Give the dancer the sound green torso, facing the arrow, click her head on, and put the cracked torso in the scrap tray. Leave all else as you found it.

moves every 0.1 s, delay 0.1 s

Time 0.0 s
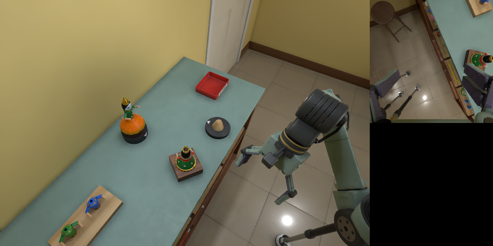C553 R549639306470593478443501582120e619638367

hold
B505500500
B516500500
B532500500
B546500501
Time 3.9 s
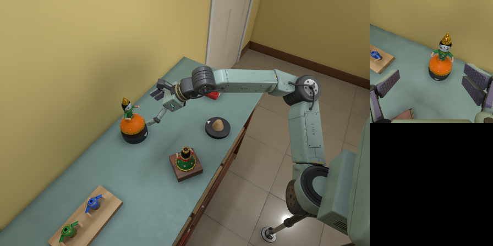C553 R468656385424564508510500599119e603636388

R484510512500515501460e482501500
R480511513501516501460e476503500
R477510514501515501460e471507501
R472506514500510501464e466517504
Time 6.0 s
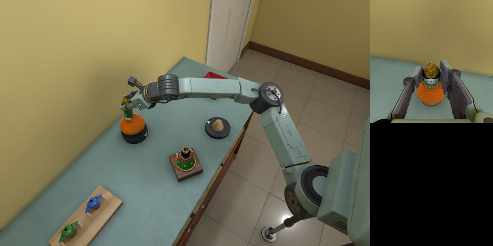C553 R443661398428563529537500593037e574645388

hold
hold
R500497500
R500494499
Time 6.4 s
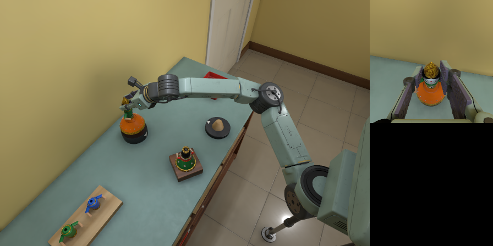C553 R443661398428563529537500593036e574645388

R500489499
R501485499
R501483499
R500489500
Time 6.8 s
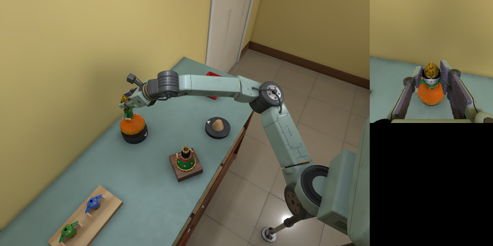C553 R443657397428563529537500593036e574644387

R499494501
hold
hold
hold
hold
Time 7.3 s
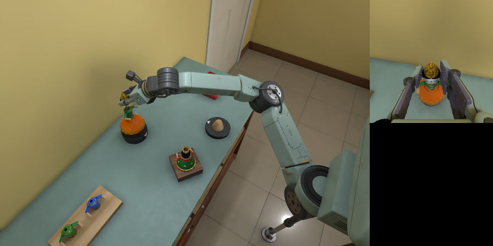C553 R443654397428563529537500593036e573642387

R511500495
R522501490e518506508
R531510487e525516513
R534523487e530518513
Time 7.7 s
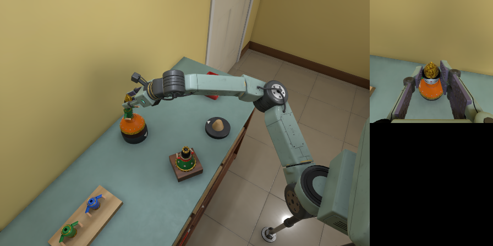C553 R447655395428563529537500593036e577643388

R534535488
R530541491
R527547493
R525548496
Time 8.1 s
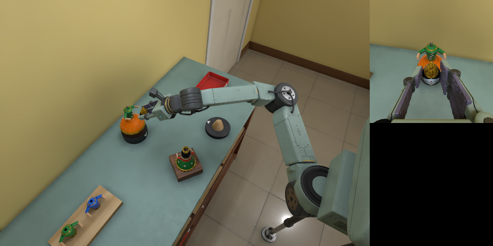C553 R462670390428562529537500593036e591651393

R523549500
R519549504500501500500
R515548505
R512543505
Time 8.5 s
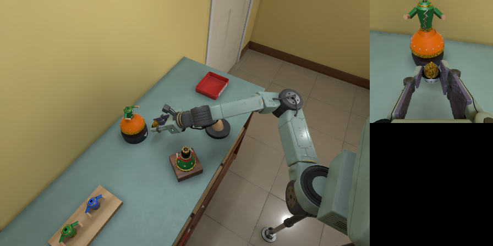C553 R471691390428562530538500592036e601662396

R508534504
R503526502499500499500
R500519500
R500514500
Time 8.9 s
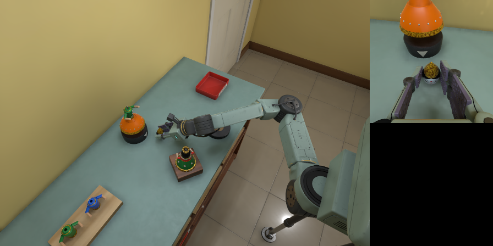C553 R474704391428563529538500592036e605671397

hold
R500502500
hold
hold
R500500500500500500518
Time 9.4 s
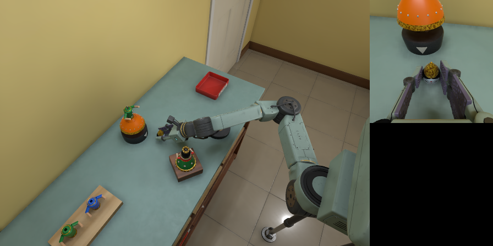C553 R474707391428563529538500592036e605673397

hold
hold
hold
hold
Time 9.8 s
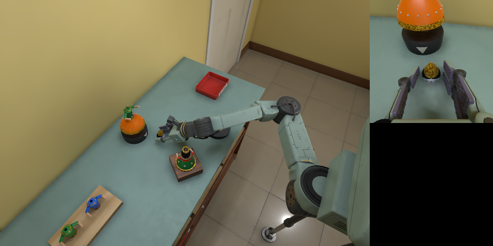C553 R474707391428563529538500592054e605673397

hold
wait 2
R504489498
R509477497500500500540e509485499
R512465496e512476498
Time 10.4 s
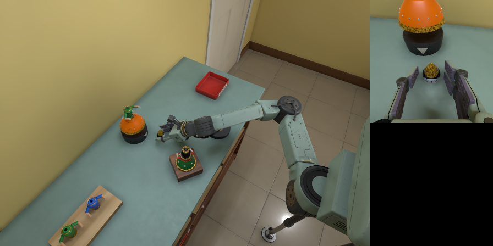C553 R475704391428563529538500592055e605672397

R509457495e508472497
R494455498500500500500e493473497
R478456502500500501500
R468458504501499501500
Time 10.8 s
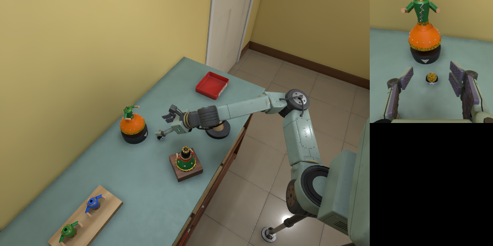C553 R476686390428563529538501592080e607662396

R466458504
R467462504
R469465504
R476473504501500501500
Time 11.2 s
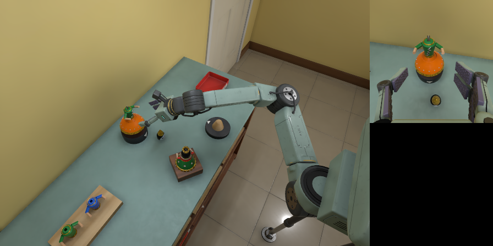C553 R462669391427562529537500593095e593653394

R484480502
R492490501
R498497501500500501500
hold
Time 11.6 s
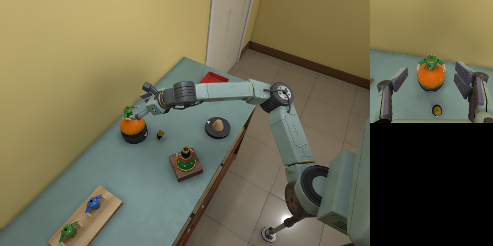C553 R456662392427562529537500593095e585649392

hold
hold
hold
R493506502
R486512505
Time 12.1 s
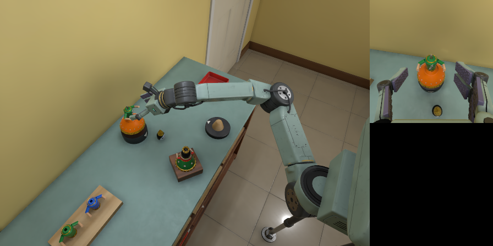C553 R456662392427561529537500593095e586649392

R481517507
R480518508
R481516507
R483514507
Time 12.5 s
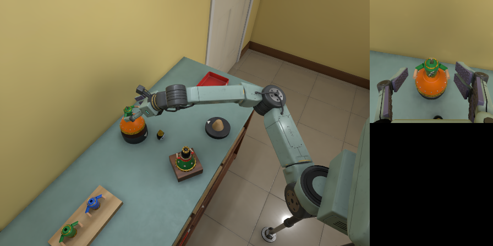C553 R447669396427561529537500593095e580652392

R487511505
R490509504
R494505502
hold
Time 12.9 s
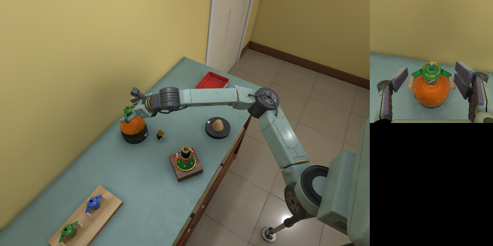C553 R443674398427561529537500593095e575655391

hold
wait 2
R500500500500500500476
hold
hold
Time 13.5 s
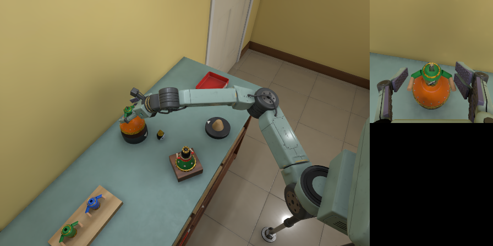C553 R442674398427561529537500593093e574655391

hold
hold
hold
hold
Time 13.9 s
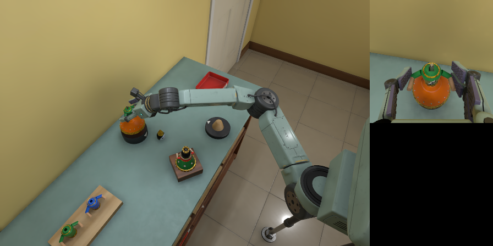C553 R442674398427561529537500593081e574655391

hold
hold
hold
R500492500
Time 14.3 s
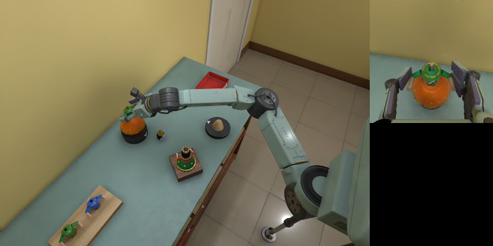C553 R442674398427561529537500593080e574655391

R500483500
R500475500
R500472500
R500470500
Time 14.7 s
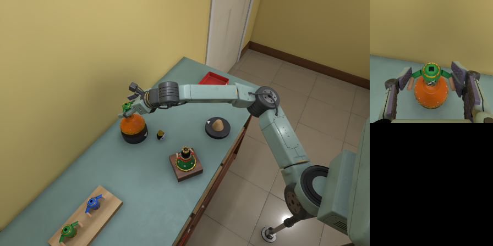C553 R442666398427561529537500593080e574653390

R500470500
R500473500
R500481500
R500489501
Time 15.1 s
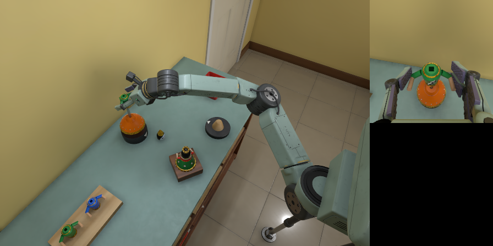C553 R442654398427561529537500593080e572647388

hold
R500500500
hold
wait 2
R510501503
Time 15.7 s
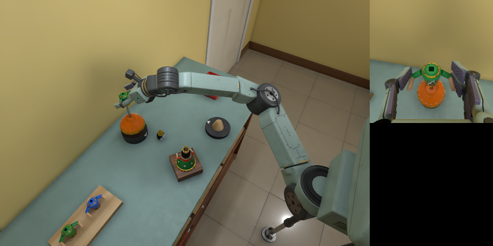C553 R442653398427561529537500593080e572646387

R521504508500501500500
R530513514500502500500
R532523518500502500500
R531532521500502500500
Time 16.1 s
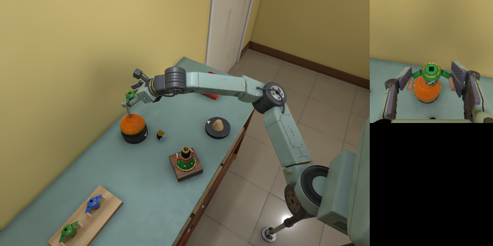C553 R450655401427561531539500592080e579647390

R528536523500502500500
R527538523500502500500
R527538523500502500500
R527538523499502500500
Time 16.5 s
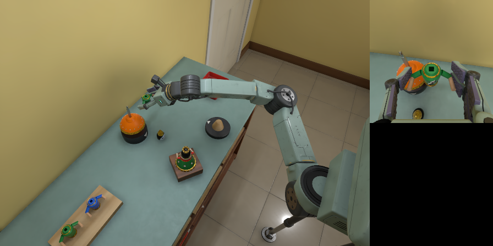C553 R462670410427560533541500591080e594656395

R526537522499502499500
R527539523500502499500
R526537522500502500500
R523536520500502500500
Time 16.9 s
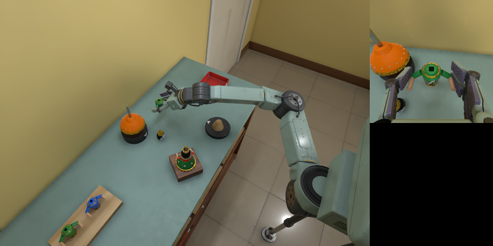C553 R474686419429561535544500590080e606666396

R518533516500502500500e518518499
R511529509e511514499
R504523503e505512500
R501518500e502508500
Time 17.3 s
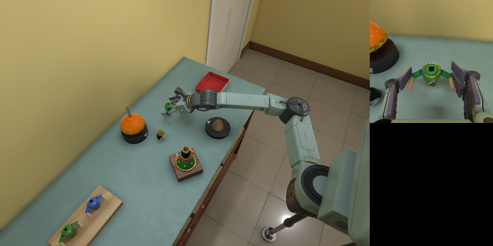C553 R481698426429560537546500589080e614674396

R500512500e500505500
R500506500
hold
hold
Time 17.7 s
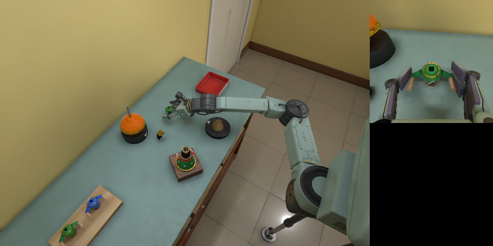C553 R482706426429561537546500589080e614677396

R500500500500500500512
hold
hold
hold
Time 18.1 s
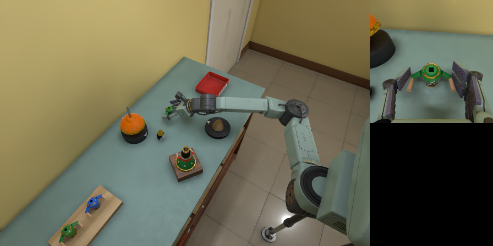C553 R482705426429561537546500589085e614677396

hold
hold
R505489498
R509477494500500500503
R511464488
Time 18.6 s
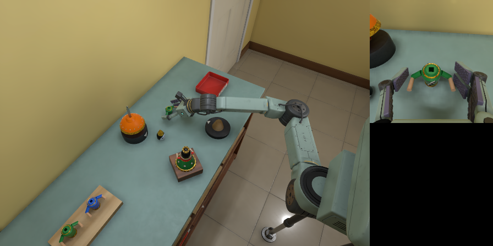C553 R482704426429561537546500589092e615676396

R509460481
R497471469500501500500
R483486457
R474494450500501500500
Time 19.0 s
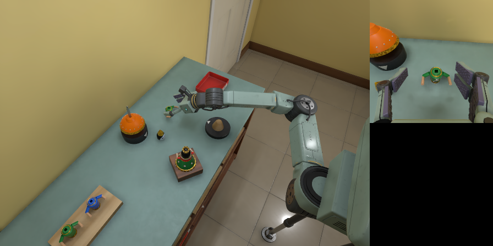C553 R485690418430560537547500588095e617668395

R474495450e466485502
R474496450500501500500
R475497451500501500500
R475498451
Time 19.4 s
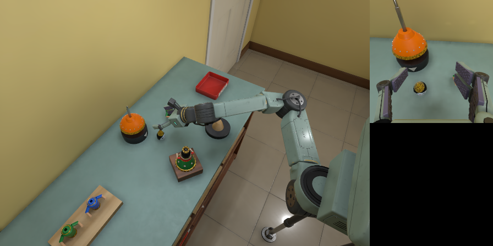C553 R475688399430560538548500588095e603662396

R475497451500501500500
R475497450
R475499449500501500500
R476500451e453489486
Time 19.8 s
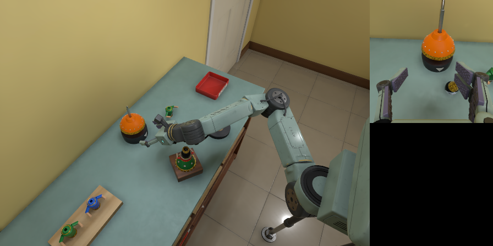C553 R463686376431561539549500587095e585659394

R476500451500501500500e453489483
R476500451e453492480
R475500449e452494476
R476501450500501500500e454496474
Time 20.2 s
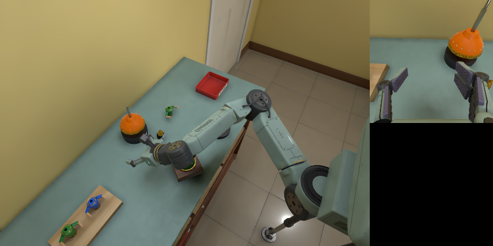C553 R453686355431561540551500586095e564655387

R476501451e455495470
R476501451500501501500
R476501450
R477501451500501500500
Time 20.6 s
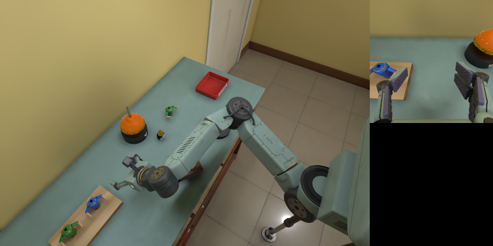C553 R443687337432561541552500585095e544653375

R476501450
R476501450
R477501450500501500500
R476501450
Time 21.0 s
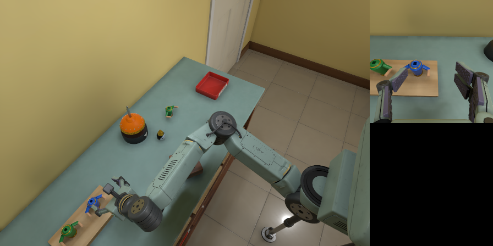C553 R431687313433561542553500585095e528653358

R476501449
R477501453500500501500
R479500456500501501500
R484500466
